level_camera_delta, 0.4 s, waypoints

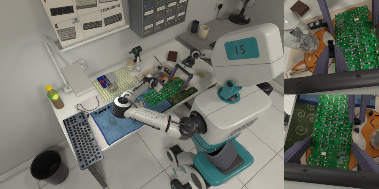R 235 1004 897, -42 86 -29, -57 0 82, 119. L 131 988 898, 42 68 60, 64 25 -73, 16. Base. Camera 1021, -1 78 62, 100 1 0

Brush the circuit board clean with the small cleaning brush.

R500501500500500500494 L494503506500500501492 B500500500
